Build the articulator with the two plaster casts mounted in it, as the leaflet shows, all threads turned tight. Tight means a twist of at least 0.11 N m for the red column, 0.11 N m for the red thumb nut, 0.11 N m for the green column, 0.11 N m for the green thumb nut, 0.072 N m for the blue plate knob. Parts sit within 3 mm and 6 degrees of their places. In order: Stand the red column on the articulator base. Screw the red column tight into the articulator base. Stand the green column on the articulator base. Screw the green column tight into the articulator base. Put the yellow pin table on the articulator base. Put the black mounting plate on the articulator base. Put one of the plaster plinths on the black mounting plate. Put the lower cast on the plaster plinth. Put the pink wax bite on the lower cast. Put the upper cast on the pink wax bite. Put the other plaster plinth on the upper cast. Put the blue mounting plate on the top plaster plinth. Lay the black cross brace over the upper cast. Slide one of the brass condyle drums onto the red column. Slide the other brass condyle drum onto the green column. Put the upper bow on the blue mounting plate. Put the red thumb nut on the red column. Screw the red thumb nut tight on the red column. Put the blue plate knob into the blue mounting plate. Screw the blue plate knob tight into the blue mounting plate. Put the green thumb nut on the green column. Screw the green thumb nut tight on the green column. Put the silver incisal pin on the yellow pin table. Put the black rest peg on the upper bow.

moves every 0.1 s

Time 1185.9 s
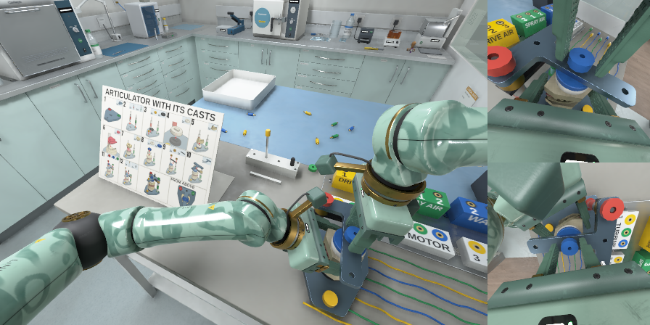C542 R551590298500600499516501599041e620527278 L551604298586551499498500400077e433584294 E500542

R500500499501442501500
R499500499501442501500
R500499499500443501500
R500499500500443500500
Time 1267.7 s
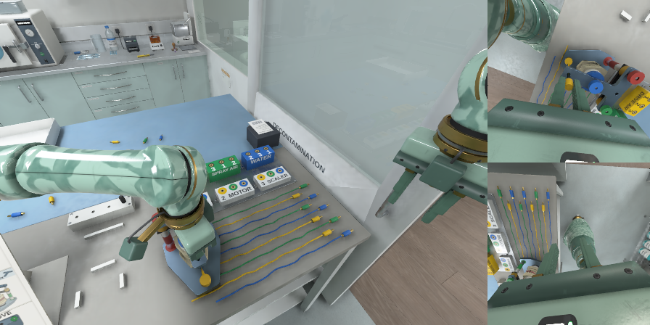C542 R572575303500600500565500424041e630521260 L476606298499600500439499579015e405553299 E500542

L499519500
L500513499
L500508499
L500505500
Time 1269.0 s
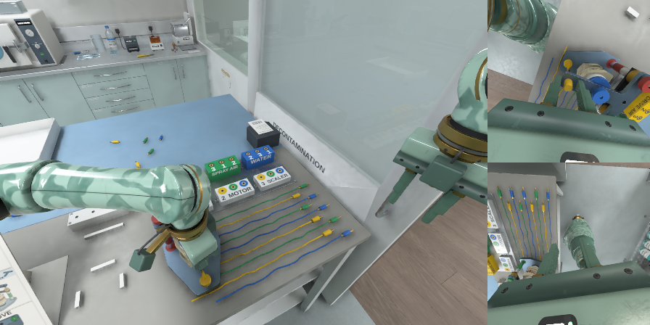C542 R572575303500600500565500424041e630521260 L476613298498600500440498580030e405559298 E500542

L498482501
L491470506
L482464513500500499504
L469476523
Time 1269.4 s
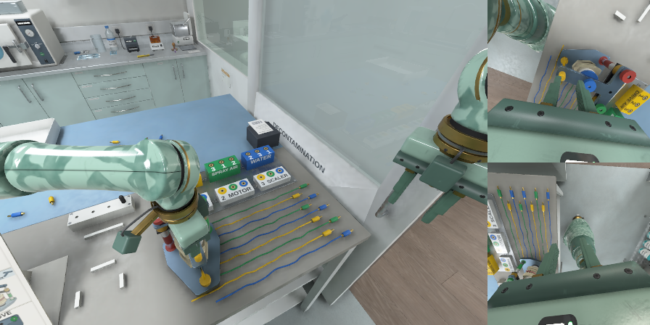C542 R572575303500600500565500424041e630521260 L472602301499600501439499580033e401550297 E500542

L458491532500499500500
L454504535500494501500
L454510535500487501500
L454512535500478500500
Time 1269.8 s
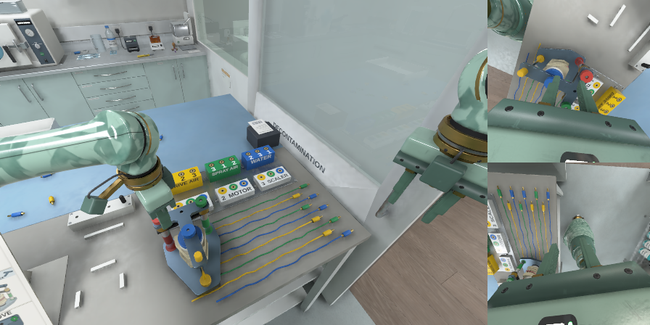C542 R572575303500600500565500424041e631521260 L454602316499600500432499573034e388550288 E500542

L454513535500471500500
L454512535501468500500
L455512534501466500500
L455513534501465500500
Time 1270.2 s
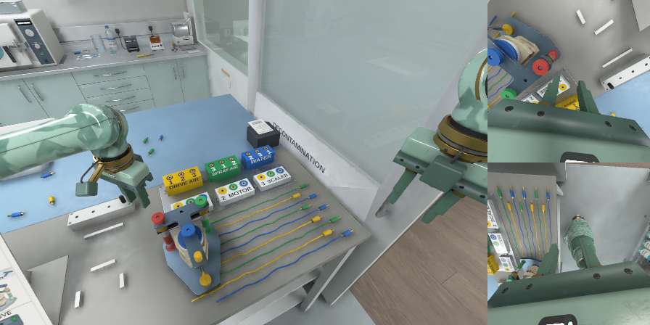C542 R572575303500600500565500424041e631521260 L434607331500600499406500534034e382552281 E500542

L455513535501466501500
L455514535501469501500
L456515534501474500500
L457520533501483500500
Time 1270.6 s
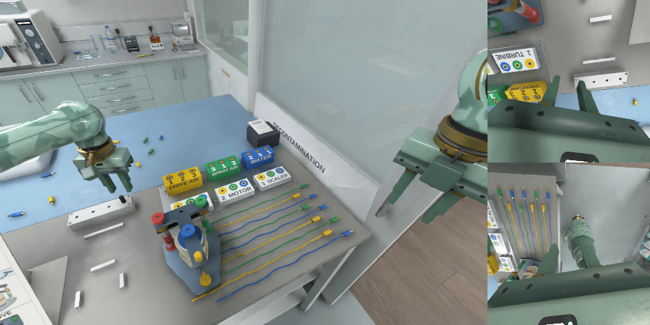C542 R572575303500600500565500424041e631521260 L414613347500600499401500489034e383554282 E500542

L461526530
L471532522501498501500
L481535515
L491529508
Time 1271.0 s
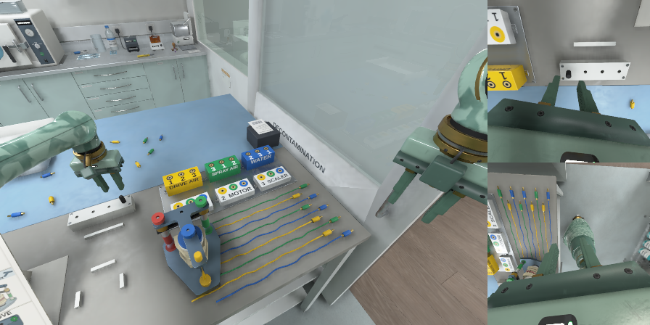C542 R572575303500600500565500424041e631521260 L400626357500600499402500482034e390560287 E500542

L498519502
L501509500
hold
hold
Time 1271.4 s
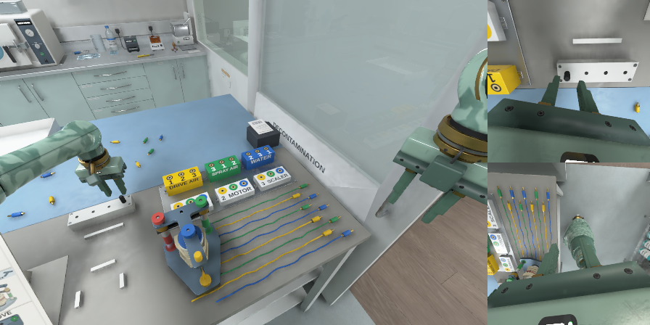C542 R572575303500600500565500424041e631521260 L400631358500600500402500482034e391562287 E500542

hold
hold
L501505501
L502510502499500500500
L502515501
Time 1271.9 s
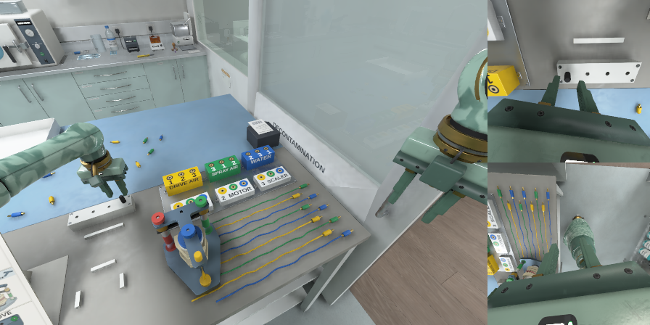C542 R572575303500600500565500424041e631521260 L400633359500600500402500482034e393564288 E500542

L502517500
L500514500
L500510500
hold
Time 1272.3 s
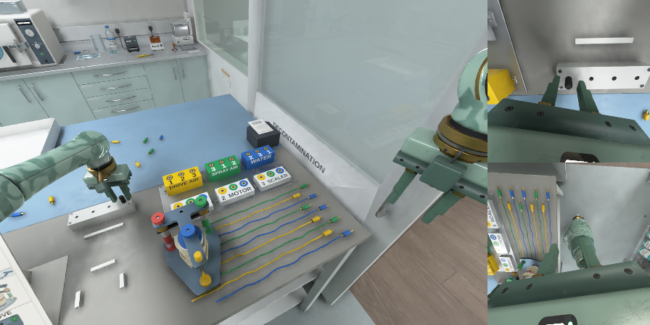C542 R572575303500600500565500424041e631521260 L400640359500600499402500482034e396567289 E500542

hold
L500499499500500500473
hold
hold
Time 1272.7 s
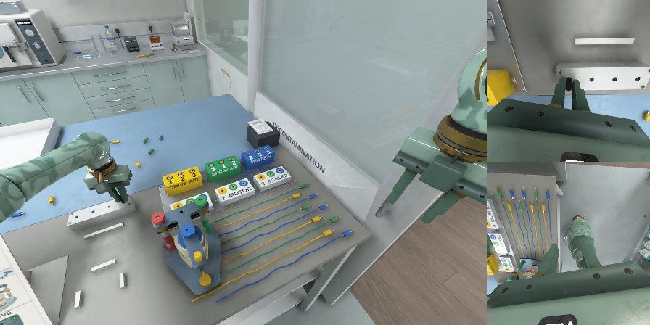C542 R572575303500600500565500424041e631521260 L400640359500600499402500482013e396567289 E500542

L500500500
hold
hold
L500491500
L503481499
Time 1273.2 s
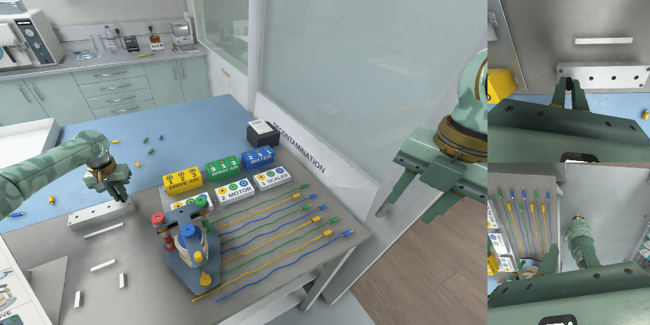C542 R572575303500600499565500424041e631521260 L401637359500600500402500482013e395566289 E500542

L515470492
L529466484500501500500
L540467479500506500500e484483492
L547470475499512500500
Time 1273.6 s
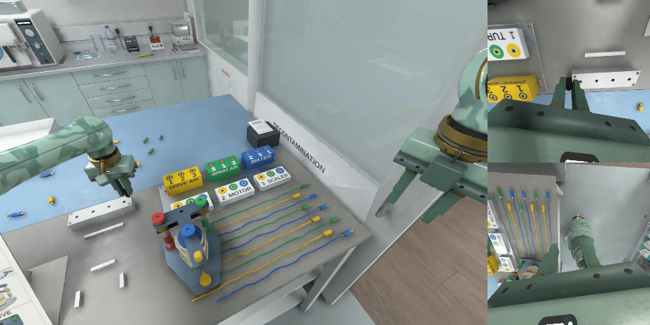C542 R572575303500600499565500424041e631521260 L415623351499600501401499489013e388560285 E500542

L550472473499523499500
L551473473499534499500
L551473473499539499500
L551472473499539500500
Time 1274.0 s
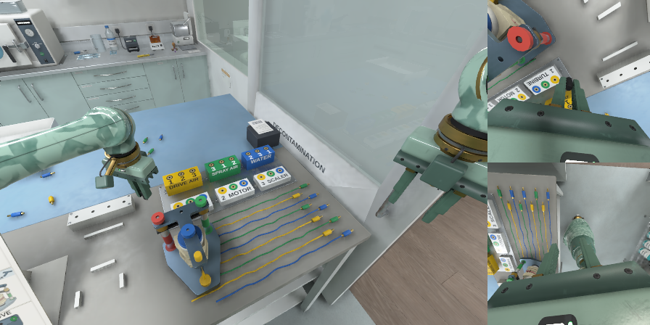C542 R572574303500600499565500424041e631521260 L436611339500600500407499538013e387556286 E500542

L551472473499531500500
L551474474499522499500
L544484477499511499500
L536495480
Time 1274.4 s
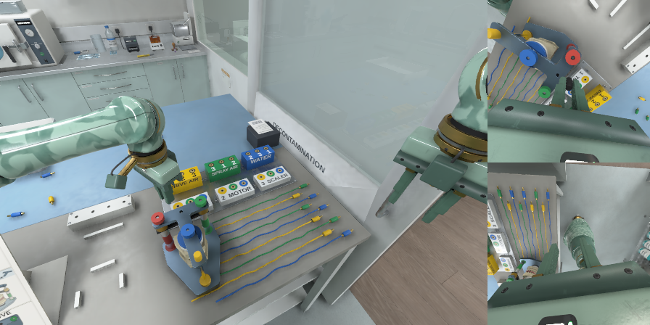C542 R572575303500600499565500424041e630521260 L456603328500600500421500561013e393552292 E500542

L521505488
L507510497
L500508499
hold
